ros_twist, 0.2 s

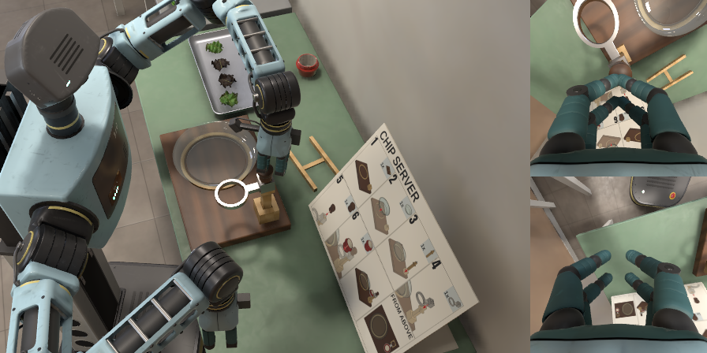R 360 -301 200, 0 1 -100, -12 99 1, 18, tips 19 -17 131, 19 17 131, -19 17 131, -19 -17 131. L 435 41 225, -1 0 -100, 16 99 -1, 0, tips 18 4 129, 19 -5 130, -19 -4 131, -19 5 131. Base. Camera 455 -683 1200, -3 58 -81, 100 6 1

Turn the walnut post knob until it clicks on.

right_twist: {linear: {x: 0.000, y: 0.000, z: 0.000}, angular: {x: 0.00, y: 0.00, z: 0.00}}
right_gripper: {position: 0.018}
right_thumb: {thumb_x: 0.000, thumb_y: 0.000, thumb_z: 0.000}
right_index: {index_x: 0.000, index_y: 0.000, index_z: 0.000}
right_middle: {middle_x: 0.000, middle_y: 0.000, middle_z: 0.000}
right_ring: {ring_x: 0.000, ring_y: 0.000, ring_z: 0.000}
left_twist: {linear: {x: 0.000, y: -0.001, z: 0.042}, angular: {x: 0.00, y: 0.00, z: 0.00}}
left_gripper: {position: 0.000}
left_thumb: {thumb_x: 0.000, thumb_y: 0.000, thumb_z: 0.000}
left_index: {index_x: 0.000, index_y: 0.000, index_z: 0.000}
left_middle: {middle_x: 0.000, middle_y: 0.000, middle_z: 0.000}
left_ring: {ring_x: 0.000, ring_y: 0.000, ring_z: 0.000}
cmd_vel: {linear: {x: 0.000, y: 0.000}, angular: {z: 0.00}}
